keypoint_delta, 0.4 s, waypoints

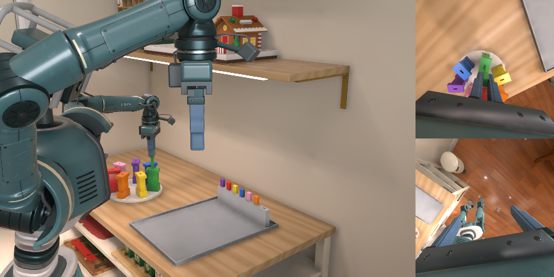R -18 197 703, 0 100 0, 1 0 -100, 110. L -232 558 1687, -1 100 0, -18 0 -98, 11. Base. Camera 737, 0 28 96, 100 1 0

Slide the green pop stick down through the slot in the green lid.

R500500500 L500544501502501510498501489 B500500500
